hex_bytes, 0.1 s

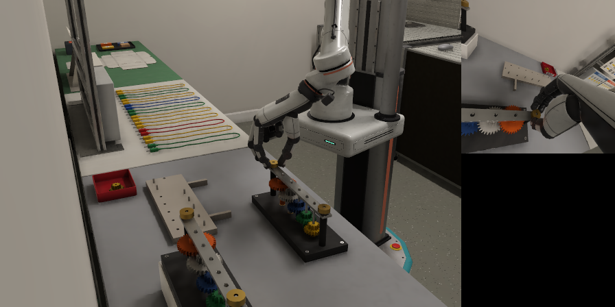R 96 527 1149, -4 100 0, -99 -4 14, 17, tips 17 47 176, 34 82 177, 10 87 179, -14 61 79, -31 59 72. Base. Camera 1452, -1 40 92, 100 3 0

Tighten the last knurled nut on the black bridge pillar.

8068088007FF7F58C4FCE800800800800800800800800800800800800800800800800800800
